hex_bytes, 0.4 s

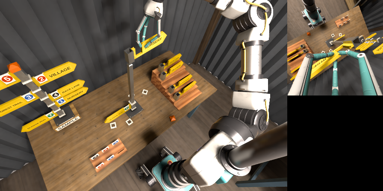R 16 491 614, -22 96 -18, -91 -14 39, 13, tips 0 -10 198, 15 9 198, -10 6 198. Base. Camera 1104, 3 84 53, 100 -3 0

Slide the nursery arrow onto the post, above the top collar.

802804807800800800FF28008008008008008007FF7F1800800800800
